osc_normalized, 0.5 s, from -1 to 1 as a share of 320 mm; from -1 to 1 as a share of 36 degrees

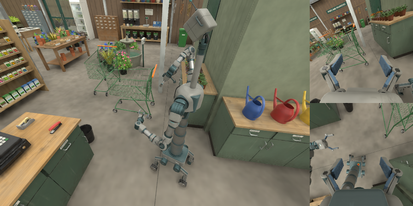R 323 -111 1280, 46 4 -89, 10 -100 1, 96. L 420 102 996, 25 -97 -7, -90 -21 -38, 96. Base. Camera -156 1011 1985, 35 -70 -62, -89 -46 3

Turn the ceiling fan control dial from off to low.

[0.001, -0.001, 0.000, 0.000, 0.000, 0.000, -0.99, 0.000, 0.000, 0.000, 0.000, 0.000, 0.000, -1.00, 0.497, -0.106, 0.021]
